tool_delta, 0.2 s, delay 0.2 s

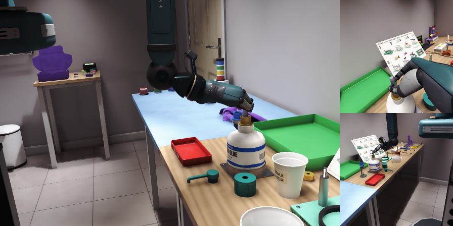R 179 228 802, 58 57 58, 70 0 -71, 2, tips 15 34 124, 16 58 125, 6 44 74. Base. Camera 414, -2 28 96, 100 7 0

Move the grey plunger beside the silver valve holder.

R508500494500500500498t501511497i501491497m500500495 B500500500
